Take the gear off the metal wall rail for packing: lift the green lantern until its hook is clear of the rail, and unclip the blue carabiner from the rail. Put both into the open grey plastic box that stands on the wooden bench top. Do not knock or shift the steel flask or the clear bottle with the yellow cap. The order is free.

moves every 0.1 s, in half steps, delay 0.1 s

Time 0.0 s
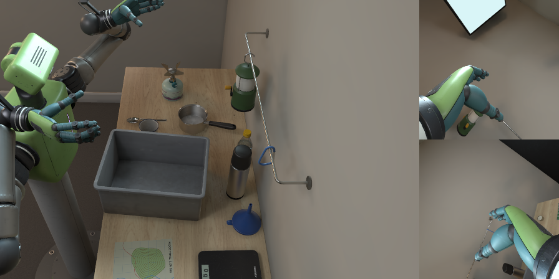C547 R440662426588482545546504411096t515488623i521606624m504606625r487607622l472604602e397713356 L466662548583486446454538420096t515512623i521394624m504394625r487393622l472396602e424729622

hold
L512504496500500506500
L529512492497500514500
L551522485497500520500
L567528481496500528500
L577532478495502535500
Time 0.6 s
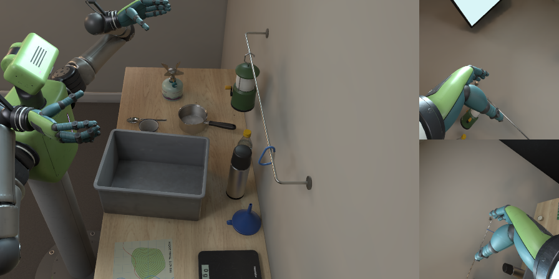C547 R439662426588482545546504411096t515488623i521606624m504606625r487607622l472604602e397713356 L472665547584493446451532419096t515512623i521394624m504394625r487393622l472396602e429728620

L580532477495502535500
L581532478495500535500
L579532479495500535500
L581534479495500535500
L580538486498498533500
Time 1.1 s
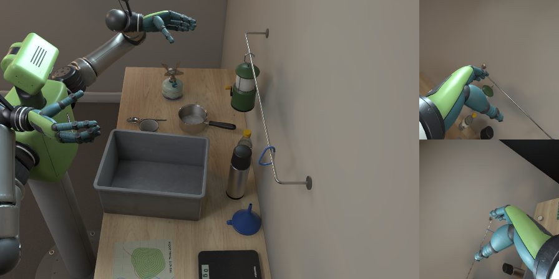C547 R440662426588482545546504411096t515488623i521606624m504606625r487607622l472604602e397713356 L496676540581520444442509419096t515512623i521394624m504394625r487393622l472396602e442726610

L585540492500496534500
L587544501503496536500
L586546511509496533500
L582548521512494530500
L579550528515492527500
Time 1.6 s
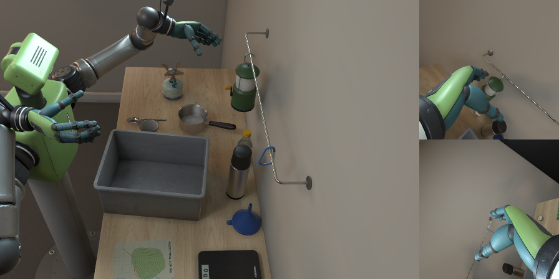C547 R440662426588482545546504411096t515488623i521606624m504606625r487607622l472604602e397713356 L519689540572547448445493417096t515512623i521394624m504394625r487393622l472396602e451725602

L578552536518490526500
L572550542519490522500
L562548545523492519500
L550540543520494516500
L537530531515494512500
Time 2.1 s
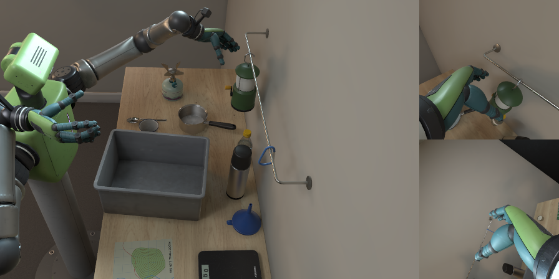C547 R440662426588482545546504411096t515488623i521606624m504606625r487607622l472604602e397713356 L538704552562570464452497412096t515512623i521394624m504394625r487393622l472396602e455725597

L523518519509496505500
L508506507504498501500
hold
hold
L500502496
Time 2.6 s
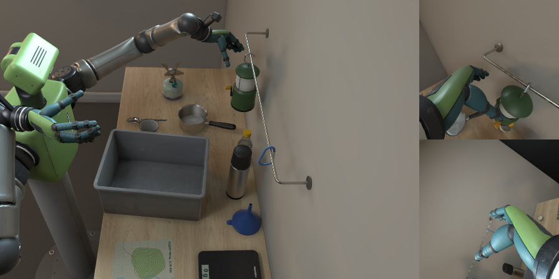C547 R440662426588482545546504411096t515488623i521606624m504606625r487607622l472604602e397713356 L542707555559575470455500411096t515512623i521394624m504394625r487393622l472396602e456725596

L501516487
L500534477
L503544469500502500500
L507546466
L515540467
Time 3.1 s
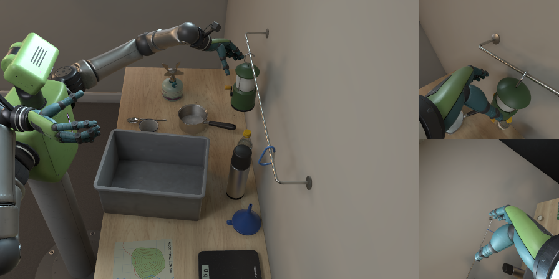C547 R440662426588482545546504411096t515488623i521606624m504606625r487607622l472604602e397713356 L542713551559574469454500411096t515512623i521394624m504394625r487393622l472396602e456728596

L522532470
L529522475
L532514478
L532510482
L527506485
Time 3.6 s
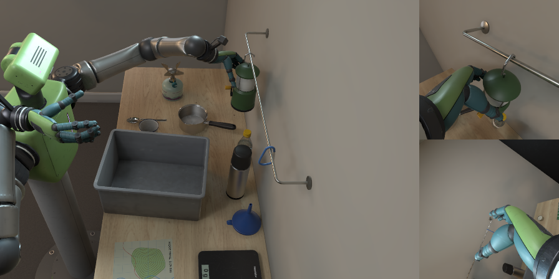C547 R440662426588482545546504411096t515488623i521606624m504606625r487607622l472604602e397713356 L549721543559575469454500411096t515512623i521394624m504394625r487393622l472396602e460730591

L516504491
L505500498499502497500
hold
L499500502500500500500t500498501i500502501m500503500r500503500l500502501
Lt500492501i500508501m500508500r500509500l500506503
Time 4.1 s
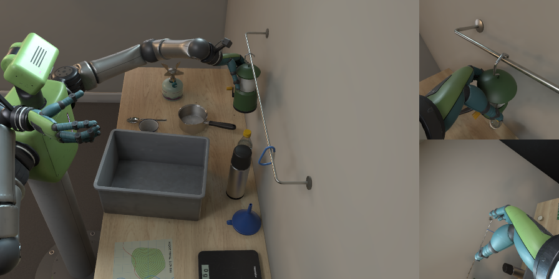C547 R439662426588482545546504411096t515488623i521606624m504606625r487607622l472604602e397713356 L552722541559574468453500412096t515512623i521394624m504394625r487393622l472396602e462730588

Lt500489501i500510501m500512500r500512500l500508504
Lt500488500i500497499m500512500r500512500
Lt500488500m500512500r500512500l500504502
Lt500487500m500512500r500512500l501507503
Lt500498500i500502501m500503500r500501500l501508503
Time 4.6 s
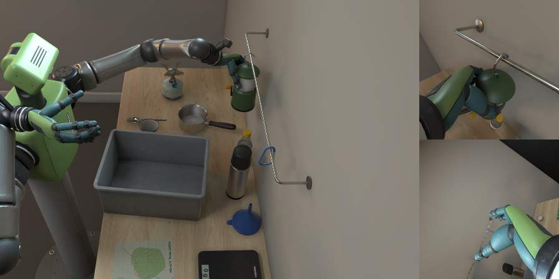C547 R440662426588482545546504411096t515488623i521606624m504606625r487607622l472604602e397713356 L552722541559574469453500412081t515498624i521396625m504409625r488409622l472404606e462730588

Lt500492501i500511503m500499500l500503501
Lt500483500i500515503m500501500
Lt501475498i500514502m500504499
Li500507501
Lt501477497i500504500m500509499r500501500l500501500
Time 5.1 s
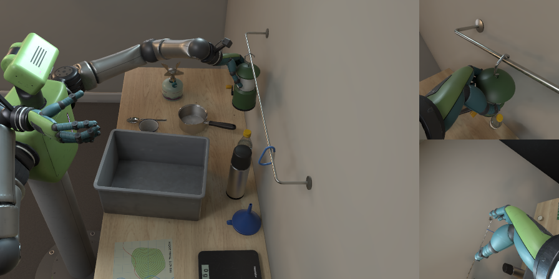C547 R440662426588482545546504411096t515488623i521606624m504606625r487607622l472604602e397713356 L552722541559574468453500412070t515492625i521406627m504410625r487410622l472408608e462730588

Lt501478498r500502500
L500500500t501479498i500505501m500510500
Li500505501
L500498500
L500484500
L498470499
L490464498
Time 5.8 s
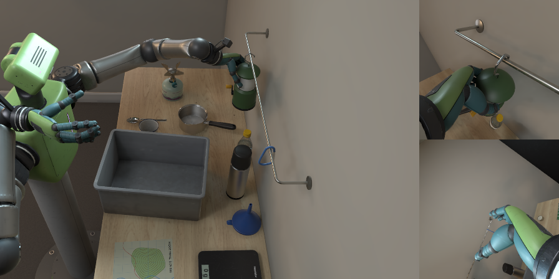C547 R440662426588482545546504411096t515488623i521606624m504606625r487607622l472604602e397713356 L552721541559574469453500412069t514491625i521406626m504409625r488412622l472410608e462729588

L477468498
L460480499
L443492497
L435498497
L433502491500502500500
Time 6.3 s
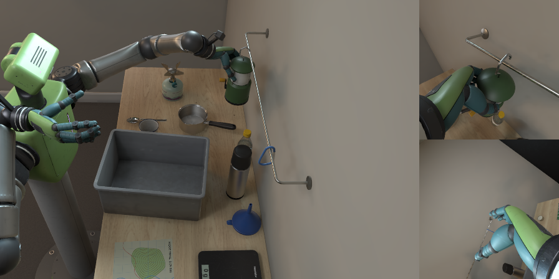C547 R440662426588482545546504411096t515488623i521606624m504606625r487607622l472604602e397713356 L546715541559574469453500412069t514491625i521406626m503409625r488412622l472410608e460727590

L432508476500506500500t503479498i500504500m501511499e483494523
L430516458500510500500e484488520
L437522442500514500500e495494507
L442530427501518503500e501494496
L444534417501520503500e506488490
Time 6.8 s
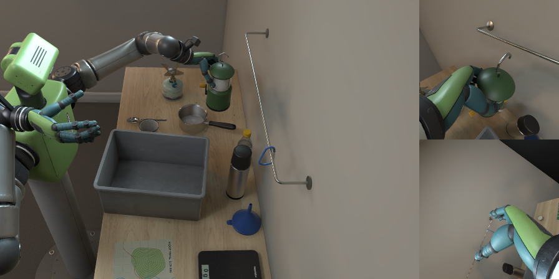C547 R440662426588482545546504411096t515488623i521606624m504606625r487607622l472604602e397713356 L527718534558573465449500414069t515491625i521405626m504409625r488412622l472410608e456726595

L443534414500522500500e511494483
L445534415500522500500e517502477
L448536418499522502500e520502471
L445534415499522502500e515486472
L444536417500522500500e517484468
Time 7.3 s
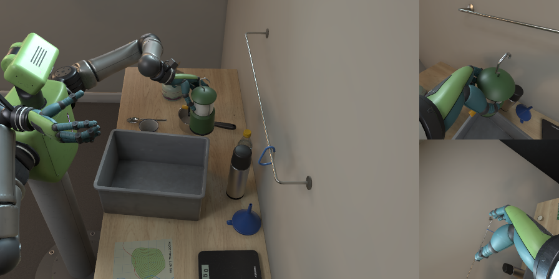C547 R440662426588482545546504411096t515488623i521606624m504606625r487607622l472604602e397713356 L512727511550574455434500425069t515491625i521405626m504409625r488412622l472410608e460725590

L448542422500522500500
L454552429500522500500
L461566440500520500500
L469574452500520500500
L479584466499520502500
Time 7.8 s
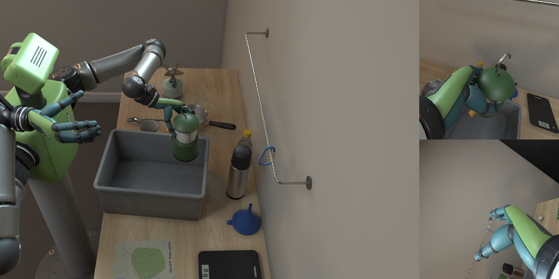C547 R440662426588482545546504411096t515488623i521606624m504606625r487607622l472604602e397713356 L498740489541574446420501440069t515491625i521405626m504409625r488412622l472410608e465727581

L487586478499518502500
L493588491500516500500
L498588499500514500500
L499590502500514500500
L502588501498514499500
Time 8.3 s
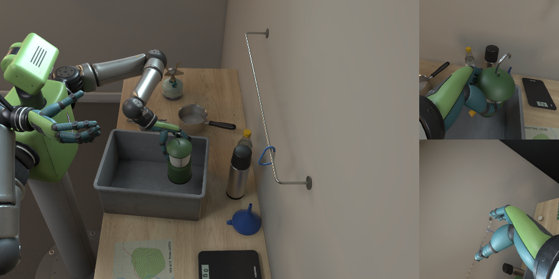C547 R440662426588482545546504411096t515488623i521606624m504606625r487607622l472604602e397713356 L494766482530574440410500456069t515491625i521405626m504409625r488412622l472410608e465740583

L500588500498512499500
L501584503500512500500t501480498e485538518
L499570502500510500500e488528515
L499552502500508500500
L500526500
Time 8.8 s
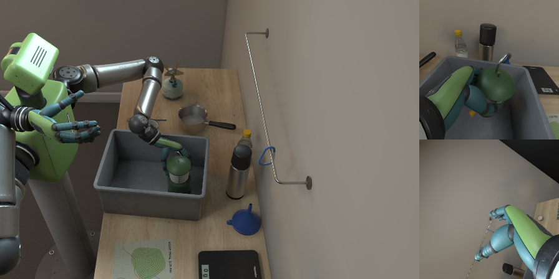C547 R440662426588482545546504411096t515488623i521606624m504606625r487607622l472604602e397713356 L494789482523574437406500466069t515491625i521405626m504409625r488412622l472410608e461752589

hold
L500498500
hold
hold
L500502500
L500508500
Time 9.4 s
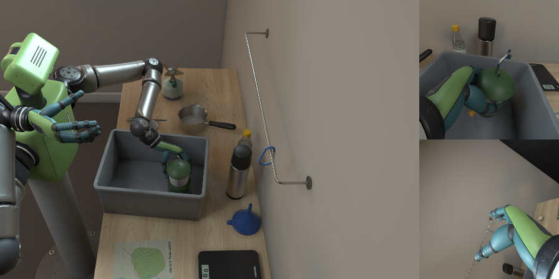C547 R440662426588482545546504411096t515488623i521606624m504606625r487607622l472604602e397713356 L494793482522574436405500468069t515491625i521405626m504409625r488412622l472410608e460754590

L500510500
L500510500
L500510500
L499510502
L499508502
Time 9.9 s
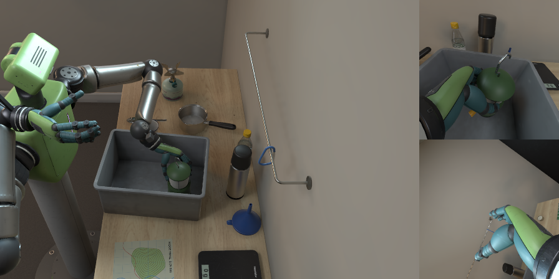C547 R440662426588482545546504411096t515488623i521606624m504606625r487607622l472604602e397713356 L494796482522574436405500468069t515491625i521405626m504409625r488412622l472410608e460756589

L500510500
L500510500
L500498500
Lt498481498i500504501m500512500
hold
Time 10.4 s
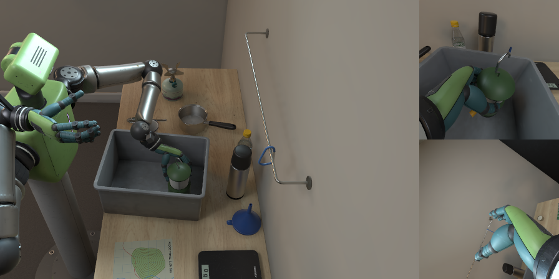C547 R440662426588482545546504411096t515488623i521606624m504606625r487607622l472604602e397713356 L494797482522574436405500468069t516490625i521405626m504408625r488412622l472410608e460756590

hold
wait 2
Lt500486499i500503501m501509500
Lt500496500i500501500m500503500
Lt500501500i500499500m500499500r500499500l500499500
Lt500501500i500498500m500498500r500498500
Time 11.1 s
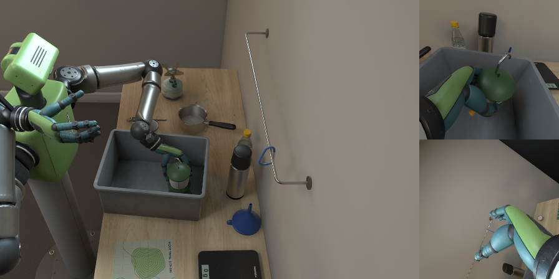C547 R440662426588482545546504411096t515488623i521606624m504606625r487607622l472604602e397713356 L494797482522574436405500468070t514491625i521405626m504408626r488412622l472410608e460756589

Lt500501500i500498500m500498500r500497500
Lt500502500i500498500m500498500r500497500l501499500
Lt500508500i500498500m500494500r500492500l500495498
Lt500516499i500495499m500489500r500487500l500489495
Lt501517498i500493498m500489499r500486500
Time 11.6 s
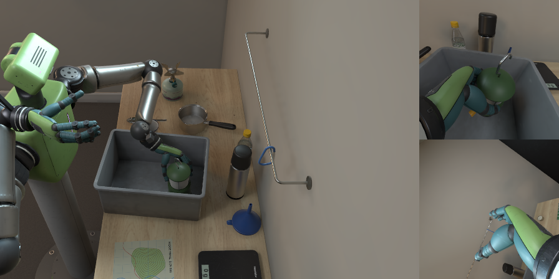C547 R440662426588482545546504411096t515488623i521606624m504606625r487607622l472604602e397713356 L494797482522574436405500468081t514497625i521400626m504403626r487405622l472406607e460756589

Li500492497
Ll500495497
hold
Lt500501500i501500500l500498499
Li500503501
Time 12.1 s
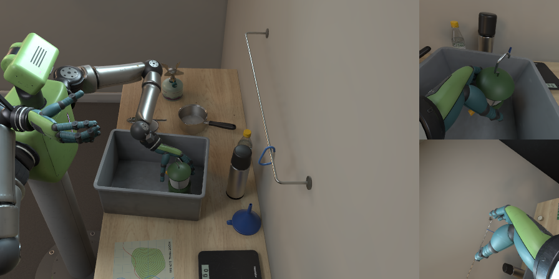C547 R440662426588482545546504411096t515488623i521606624m504606625r487607622l472604602e397713356 L494797482522574436405500468096t515512623i521391622m504393625r487393622l473397603e460756589

Li500505502
Li500507502
Li500508502
Li500507502
Li500507502
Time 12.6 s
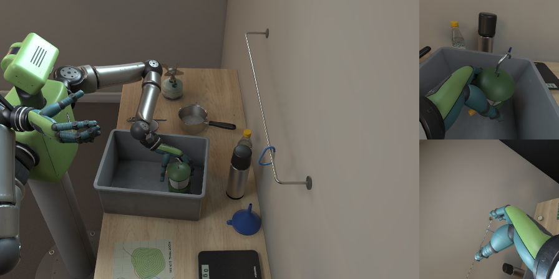C547 R440662426588482545546504411096t515488623i521606624m504606625r487607622l472604602e397713356 L494797482522574436405500468096t515512623i521399625m504393625r487393622l472395602e460756589

Li500506502
Li500505502
hold
Li500500499
Li500498499
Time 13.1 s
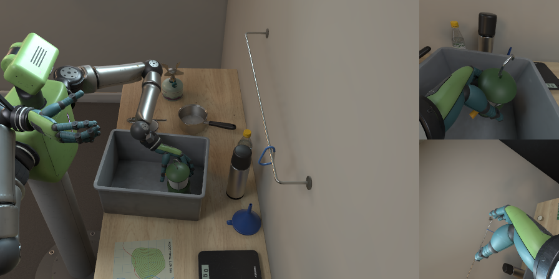C547 R440662426588482545546504411096t515488623i521606624m504606625r487607622l472604602e397713356 L494797482522574436405500468096t515512623i521405627m504393625r487393622l472395602e460756589

Li500495498
Li500492497
Li500489496
Li500489496
L499498502i500489496
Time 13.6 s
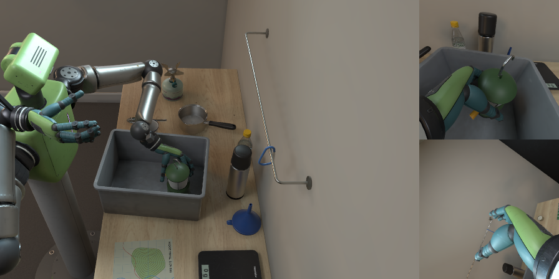C547 R440662426588482545546504411096t515488623i521606624m504606625r487607622l472604602e397713356 L494797482522574436405500468096t515512623i520402626m504393625r487393622l472395602e460756589

L495484513i501490496
L490468526i501491496
L486456535i501492497
L488452536
L489442534
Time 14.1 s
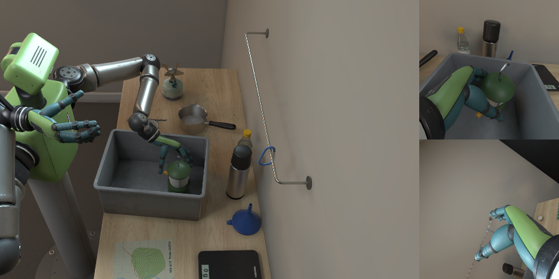C547 R440662426588482545546504411096t515488623i521606624m504606625r487607622l472604602e397713356 L491790488522574436405500468096t515512623i521392623m504393625r487393622l472395602e457753595

L490428531i500501500
L491414522i500503501
R504502501m500499500 L497402514i500503501e491444514
R520512503503502508500e494492500 L502400507500502500500e493444508
R542524508507504515500m501500500r500498500l500499501e487482501 L511402504498504499500e493452506
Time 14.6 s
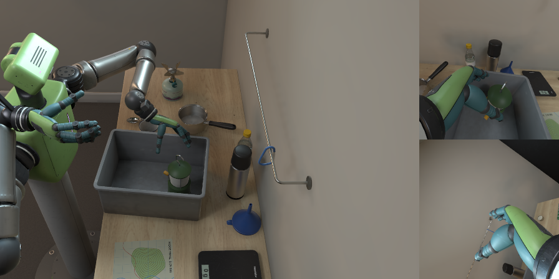C547 R440662426588482545546504411096t515488623i521606624m504606625r487607622l472604602e397713356 L489770494522574436405500468096t515512623i521396625m504393625r487393622l472395602e453741602

R562536511509504523500t500505501i500498501m500499500e493478506 L533412493495512496500
R577546512510506525500t500502501m500498500e518484513 L555428478492520493500
R587550512509506527500t500506502i500496501m500496500r500499500e529484520 L576454465486524491500
R586548511507506526500t500501500i500498501m500498500r500498500e529486520 L587482458485528488500
R586546509506508524500m500498500l500498501e537492521 L590496455484528485500
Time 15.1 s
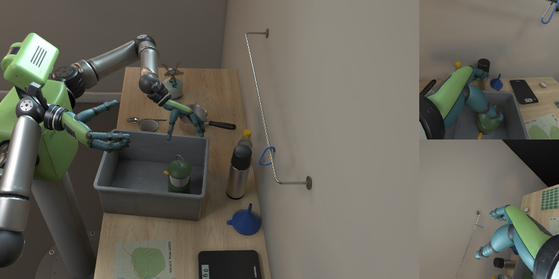C547 R460674429592499539539521410095t515492624i521602625m504603625r488604622l472603603e399709359 L503748489515568428401504483096t515512623i521397625m504393625r487393622l472395602e453734602

R588546510505508521500t500501500i500499500m500498500r500498500l500499500 L591498453482526485500
R591546509502506518500t499500500i500498500r500498500l500498501 L586492456479522481500
R592544505499506515500t500502500i500498500m500497500r500498500l500501500 L578482457478520479500
R593542503498506512500t500505501m500499500r500497500l500498502 L567472459477516476500
R591538503495506509500t500510501i500497501m500498500r500496500l500496502 L557464464476510474500
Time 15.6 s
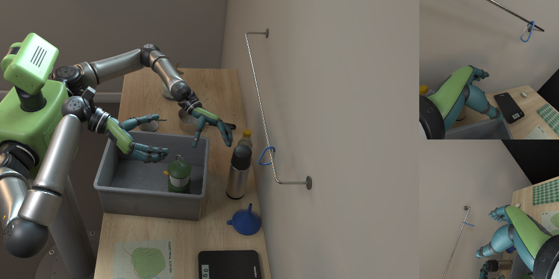C547 R485687430593514533528529409091t515494624i521600625m504600625r488601622l472602604e411709365 L525743477507553415402520504096t515512623i521397625m504393625r487393622l472395602e459740594

R594536502492506505500t500501500i500499500m500499500r500497500l500499501 L547458467476504474500
R594536500490506505500t500507501i500496501m500497500r500497500l500497502 L543454467475502475500
R595536498489504502500t500498499i500500499l500501499 L542450469473502475500
R593534497485504499500t500501499i500497499m500495500r500496500l501496502 L541450471474502473500
R596532496482504495500t500499499i500498499l500499501 L539450470474504473500
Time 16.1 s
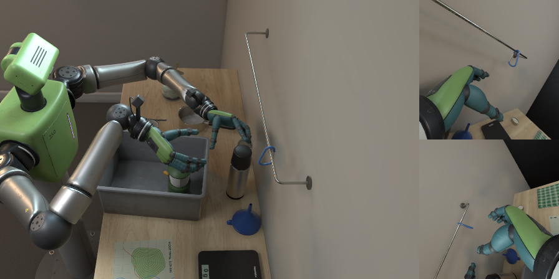C547 R511697430594521527522522405081t515501625i521597626m504597625r488597622l472598605e422713372 L538730467513530405410544501096t515512623i521397625m504393625r487393622l472395602e465748583

R598530495481504495500t500502500i500495500m500495500r500496500l500497502 L542452469475504475500
R595530493481504493500t500507501m500498500l500496502 L539452470475502475500
R586526494481502493500t500513501i500494501m500497500r500498500 L536456473477500476500
R570520495483502494500t500501500i500499500m500499500e523506528 L530466477481500482500
R548512497490502494500t500504500i500496500m500497500e516502521 L521476484485502488500e509500459
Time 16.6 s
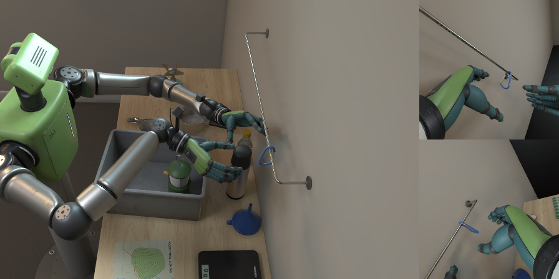C547 R536705428596521520520504402067t515509625i521590626m504592625r488592622l472594608e432717381 L548716459514506401422563492096t515512623i521397625m504393625r487393622l472395602e470757566

R522504498t500494499i500501499m500499500 L510486491492500493500
R507502498498500499500i500501500
L500500500
hold
hold
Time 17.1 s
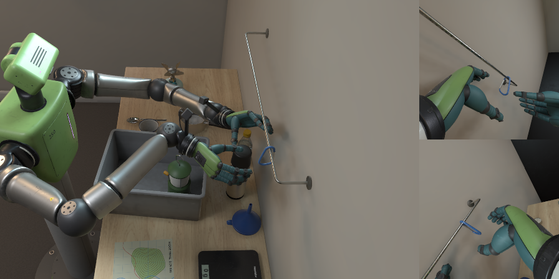C547 R541706428596520519519500402072t515504624i521591626m504590625r488592622l472593608e434717384 L550714458514500401425566489096t515512623i521397625m504393625r487393622l472395602e471758560

hold
R514502503t500501500i500501500r500496500l500497501
R530506505t500506500i500498500m500498500r500494500l500494501
R538510508t500502500i500499500r500498500l500499500
R538508506t500505500i500494500m500495500r500495500l500496500
R538508508t500505500i500491500m500495500r500495500l500495500
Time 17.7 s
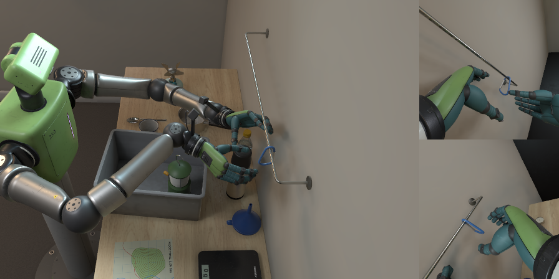C547 R546707429596520519519500402068t515507624i521590626m504589625r488587622l472589609e437718387 L550714458514500401425565489096t515512623i521397625m504393625r487393622l472395602e471758560

R538508508i500489500m500493500l500493501e515494529
R536508507t500504500i500496500r500495500l500494500e513490528
R530504505t500504500i500496500m500495500r500495500e510490525
R518504503t500504500m500496500l500498500e505494515
Rt500501500i500498500m499500500e502496505
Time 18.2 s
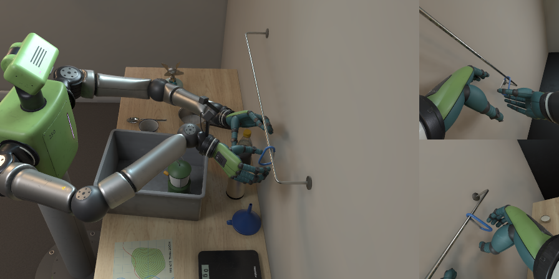C547 R556709431596520519519500402053t515512624i521580626m504581625r488580622l472581609e441717395 L550714458514500401425565489096t515512623i521397625m504393625r487393622l472395602e471758560

Rt500508499i500495499m500498499
Rt500504500i500497500m500496500r500497500l500497500
Rt500504500i500495500r500495500l500495500
Rt500503500i500496500m500496500l500495500
Rt500504500i500495500m500495500r500495500l500495500
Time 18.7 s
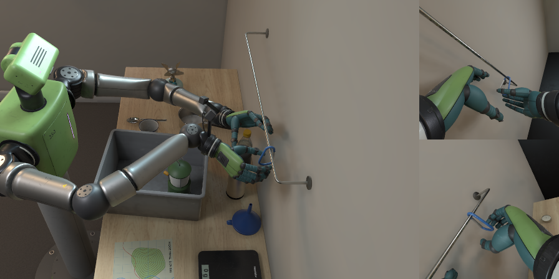C547 R557709431596520519519500402042t515519624i521575625m504576625r488576622l472578609e441716395 L550714458514500401425565489096t515512623i521397625m504393625r487393622l472395602e471758560

Ri500495500m500495500r500495500l500495500
Rt500503500i500495500m500496500r500495500l500495500
Rt500503500i500495500m500495500r500495500l500495500
Rt500504500i500495500m500495500r500495500l500495500
Ri500495500r500495500l500495500
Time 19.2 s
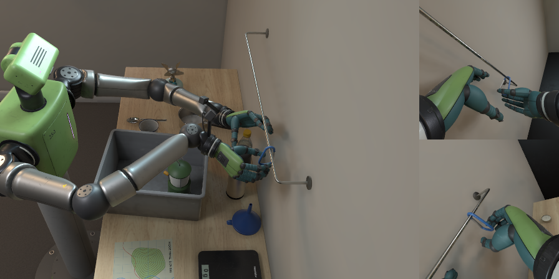C547 R557709431596520519519500402030t515523624i521567625m504570625r488568622l472570609e441716395 L550714458514500401425565489096t515512623i521397625m504393625r487393622l472395602e471758560

Rt500504500i500495500m500495500r500495500l500495500
Rt500504500i500495500m500495500r500495500l500495500
Rt500504500i500495500m500495500r500495500l500495500
Rt499504500i500495500m500495500r500495500l500495500
Rt499504500i500495500m500495500r500495500l501495500
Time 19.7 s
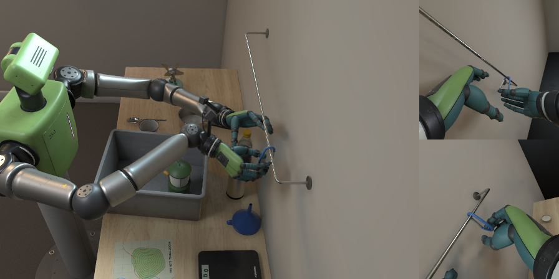C547 R557709431596520519519500402017t516529624i521560626m504562625r488561622l472562609e441716395 L550714458514500401425565489096t515512623i521397625m504393625r487393622l472395602e471758560

Rt500504500i500494500m500495500r500495500l501495500
Rt500505500i500494500m500495500r500495500l500495500
Rt500505500m500495500r500495500l500495500
Rt500505500m500495500
Rt500505500m500496500
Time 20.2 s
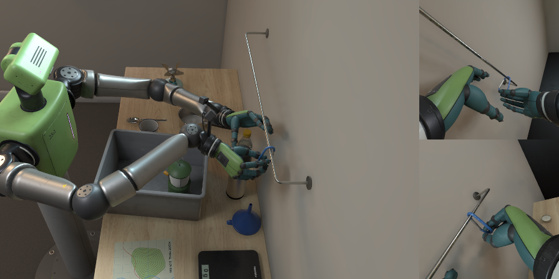C547 R557709431596520519519500402005t515534624i521553626m504555625r488554622l472556609e441716395 L550714458514500401425565489096t515512623i521397625m504393625r487393622l472395602e471758560

Rt500502500i500498500m500499500r500498500l500499500
Rt501508497i500494498m500498498r500496500l500496500
Rt501516494i499490496m500496497
Rt502521491i499490495m500494496
Rt502516494i499493497m500496498
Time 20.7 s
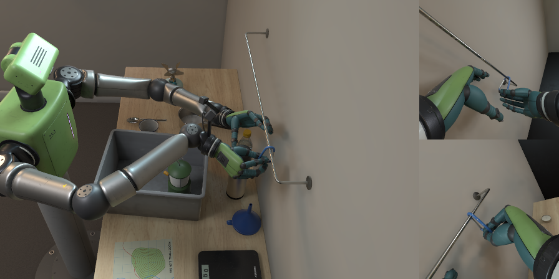C547 R557709431596520519519500402000t515538624i521547625m504552625r488548622l472550609e441716395 L550714458514500401425565489096t515512623i521397625m504393625r487393622l472395602e471758560

R498498499499500508500t502515495m500495499
R496496499499498519500
R494494500497496525500
R491494501496496528500t502516495m501495498
R491492501497496531500t502516494
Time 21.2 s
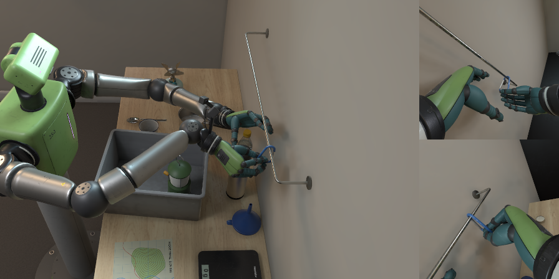C547 R556709431594529520520501402000t515538624i520547624m503552626r488547622l472549609e441714396 L550714458514500401425565489096t515512623i521397625m504393625r487393622l472395602e471758560

R491492501497494531500
R492492499497494531500t502517494
R494492500497496531500
R496494500496496526500m500494497
R496496500497496520500
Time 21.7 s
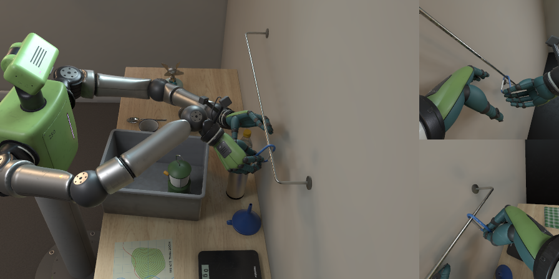C547 R553708431579556523524505403000t515538624i520547624m504552626r488547622l472549609e441708401 L550714458514500401425565489096t515512623i521397625m504393625r487393622l472395602e471758560

hold
hold
hold
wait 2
R502504501
hold
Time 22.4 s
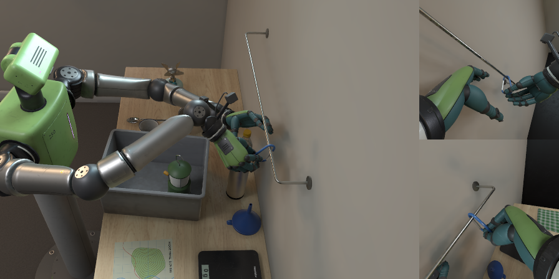C547 R552708431574563523526506404000t515538624i520547624m503551626r488547622l472549609e441706404 L550714458514500401425565489096t515512623i521397625m504393625r487393622l472395602e471758560

Rt502518493
Rt502520492i499492497m501494497
Rt502522491i499491496m501493496
Rt502523491i499490496 L501500496
Ri499488495m501492496 L509498476
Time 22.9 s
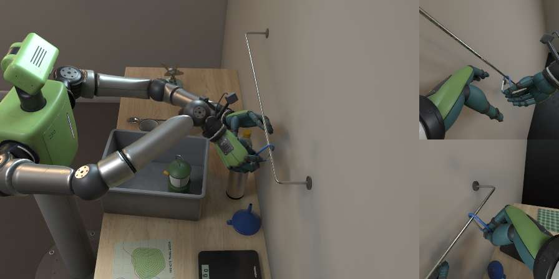C547 R552708431574563523526506404000t514539624i520547625m503551626r488547622l472549609e441706404 L550714458514500401425565489096t515512623i521397625m504393625r487393622l472395602e471758560

Rt502521491 L516496453
L522496436
Rt504521491 L523496434498500499500
R500504500 L521498435
L519498434
